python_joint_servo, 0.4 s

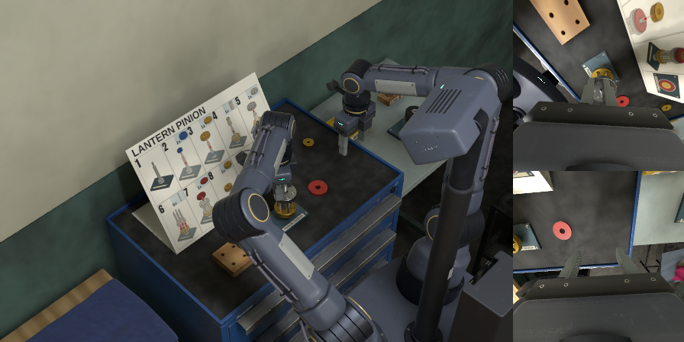R joints 6 11 13 100 -23 73 14, 416 -247 121, 0 0 -100, 0 -100 0, 65. L joints -5 38 45 87 -40 83 113, 435 11 117, 0 0 -100, 82 -58 0, 15. Torso joints 535. Base. Camera -466 896 1504, 52 -47 -72, -69 -72 -3
right.servo_j([0.100, 0.193, 0.222, 1.743, -0.407, 1.277, 0.250])
right.gripper.move(0.065)
left.servo_j([-0.085, 0.672, 0.777, 1.527, -0.697, 1.440, 1.970])
left.gripper.move(0.015)
torso.move(0.535)
base.move(0.000, 0.000, 0.000)

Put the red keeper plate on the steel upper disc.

left.servo_j([-0.076, 0.650, 0.810, 1.492, -0.685, 1.500, 1.938])
